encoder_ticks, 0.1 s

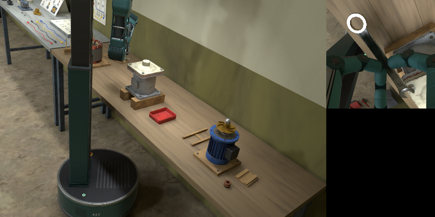R joints -75 -14 137 38 -106 121, 76 218 247, 4 0 -100, 86 -50 3, 8, tips 0 -8 136, 18 10 137, -7 4 136. Torso joints 833. Base. Camera 43 -1619 986, 16 85 -51, 98 -11 13
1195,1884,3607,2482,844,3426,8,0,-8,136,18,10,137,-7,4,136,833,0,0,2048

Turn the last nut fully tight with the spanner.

1186,1863,3599,2461,883,3397,0,0,-6,134,13,8,134,-3,1,134,833,0,0,2048
